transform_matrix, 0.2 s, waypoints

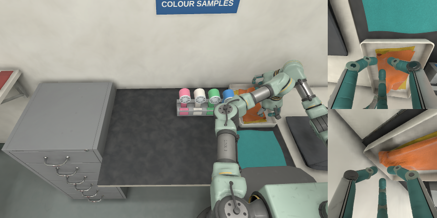R 754 -169 86, 48 23 -85, -44 90 0, 26, tips 0 -21 147, 18 11 147, -18 11 147. L 553 -143 82, 12 -14 -98, -43 89 -18, 27, tips 0 21 147, 18 -11 147, -18 -11 147. Base. Camera -50 390 892, 63 -1 -78, -4 -100 -2
right matrix: -0.760 -0.439 0.480 0.754 -0.372 0.899 0.232 -0.169 -0.533 -0.002 -0.846 0.086; gripper: 0.026; thumb: 0.000 -0.021 0.147; index: 0.018 0.011 0.147; middle: -0.018 0.011 0.147
left matrix: -0.896 -0.427 0.121 0.553 -0.442 0.886 -0.142 -0.143 -0.047 -0.180 -0.982 0.082; gripper: 0.027; thumb: 0.000 0.021 0.147; index: 0.018 -0.011 0.147; middle: -0.018 -0.011 0.147
base: 0.000 0.000 0.000

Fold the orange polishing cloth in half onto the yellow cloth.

right matrix: -0.914 -0.059 0.401 0.675 -0.047 0.998 0.039 -0.183 -0.403 0.017 -0.915 0.096; gripper: 0.027; index: 0.018 0.010 0.147
left matrix: -0.997 -0.056 0.050 0.494 -0.063 0.989 -0.136 -0.082 -0.042 -0.138 -0.990 0.093; gripper: 0.026
base: 0.000 0.001 0.000
